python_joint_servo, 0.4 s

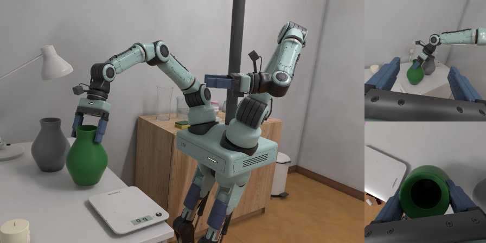R joints -21 48 -4 66 -11 46 163, 583 11 178, 33 25 -91, 60 -80 0, 78. L joints 27 -33 -16 147 78 69 49, 259 220 391, 81 -59 -3, -59 -81 1, 94. Torso joints 338. Camera 894 954 493, -58 -78 -24, -81 58 8
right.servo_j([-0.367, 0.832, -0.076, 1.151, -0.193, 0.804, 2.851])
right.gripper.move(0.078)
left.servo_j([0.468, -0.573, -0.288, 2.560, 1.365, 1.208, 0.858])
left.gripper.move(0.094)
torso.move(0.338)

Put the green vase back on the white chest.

right.servo_j([-0.343, 0.846, -0.081, 1.174, -0.185, 0.765, 2.840])
right.gripper.move(0.068)
left.servo_j([0.468, -0.572, -0.288, 2.559, 1.365, 1.208, 0.857])
